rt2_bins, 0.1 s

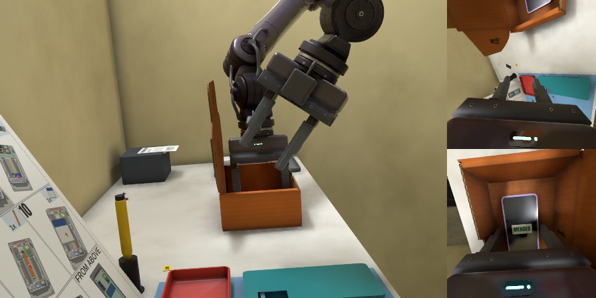R 366 -170 20, 0 14 -99, 100 -2 0, 80. L 371 49 160, 59 -1 -81, -76 35 -55, 48. Base. Camera 417 639 278, 2 -98 -19, -100 0 -8

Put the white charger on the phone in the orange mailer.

0 128 126 146 128 127 123 78 128 128 128 128 128 128 143 128 128 128
